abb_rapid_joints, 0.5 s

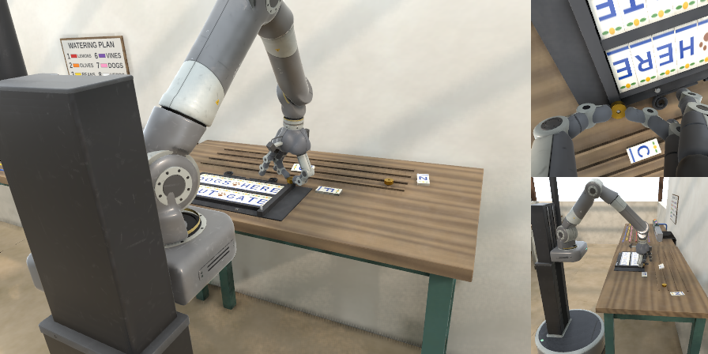R joints 24 35 26 105 -25 48 -75, 609 1 889, 5 11 -99, 35 93 12, 19, tips 0 -24 158, 30 101 174, 0 18 159, -30 98 175. Torso joints 731. Base. Camera -440 -504 1382, 80 46 -38, 47 -88 -6
MoveAbsJ [23.9,34.7,26.2,104.7,-24.9,48.5,-75.3], vmax, fine, tool0;
g_MoveTo 19.0;
Set_thumb [0.0,-23.9,158.1];
Set_index [30.3,101.0,173.8];
Set_middle [0.0,18.4,159.4];
Set_ring [-30.3,98.0,175.0];
Set_torso [731.2];
Set_base [0.0,0.0,0.0];

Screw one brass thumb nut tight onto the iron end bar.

MoveAbsJ [9.0,30.2,9.7,108.6,-15.6,40.6,-21.7], vmax, fine, tool0;
g_MoveTo 4.1;
Set_thumb [0.0,-5.5,147.7];
Set_index [30.3,94.3,176.6];
Set_middle [0.0,-9.6,142.0];
Set_ring [-30.3,95.0,176.0];
Set_base [-0.2,0.0,0.0];
